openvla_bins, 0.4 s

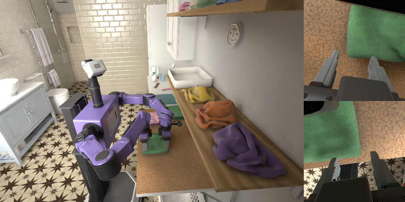R -44 277 981, 3 86 51, 6 51 -86, 60. L 88 266 992, 3 86 51, -6 -51 86, 57. Base. Camera 1647, -3 -88 -47

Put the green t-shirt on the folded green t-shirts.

128 147 136 131 128 128 118 130 148 134 132 128 128 108 128 128 128
